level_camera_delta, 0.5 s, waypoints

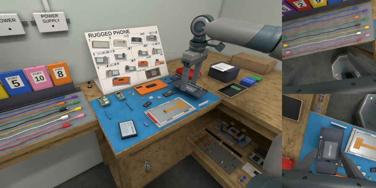R 231 334 571, 0 100 0, -76 0 -65, 79. L -455 158 236, 0 100 0, 88 0 47, 128. Base. Head -28 34. Camera 385, 0 56 83, 100 0 0

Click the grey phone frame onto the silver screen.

R449495436499423500490 L500500500500500500500
